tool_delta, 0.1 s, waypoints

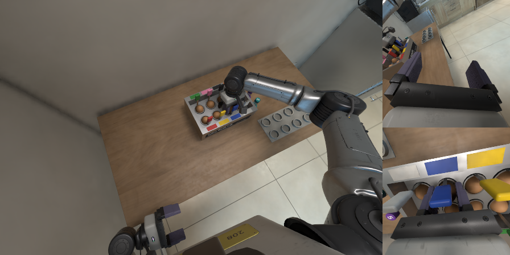R 191 660 344, 10 97 -22, -90 0 -43, 38. L -43 590 -123, 94 18 28, 15 54 -83, 94. Base. Camera 784, 0 94 34, 100 0 0

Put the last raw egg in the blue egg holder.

R497500514500500501496 L500499500500500500500 B500500500
